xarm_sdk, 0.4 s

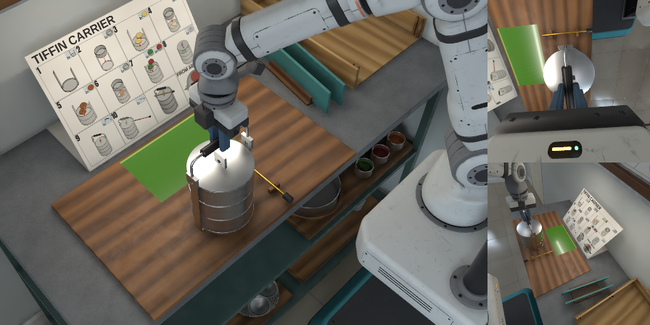R 425 329 249, 1 0 -100, -100 2 -1, 17. Base. Camera -125 806 1105, 44 -43 -79, -70 -71 0
arm.set_servo_cartesian([425.4, 329.1, 249.4, -179.4, -0.1, -91.1])
arm.set_gripper_position(130)
base.move(0.0, 0.0, 0.0)

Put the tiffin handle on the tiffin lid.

arm.set_servo_cartesian([425.5, 329.0, 249.2, -179.3, 0.0, -91.2])
arm.set_gripper_position(308)
base.move(0.1, 0.0, 0.0)
